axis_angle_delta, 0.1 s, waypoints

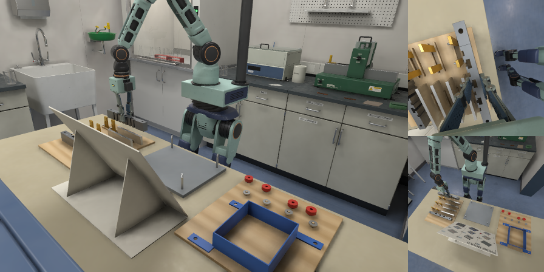R 401 -166 89, -1 0 -100, -100 -2 1, 24. Base. Camera 1093 862 521, -71 -58 -40, -64 77 3

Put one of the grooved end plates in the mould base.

position: 0.1 0.7 2.6; rotation: -0.76 -0.64 0.11 0.2; gripper: 0.0
base: -0.1 0.0 0.0
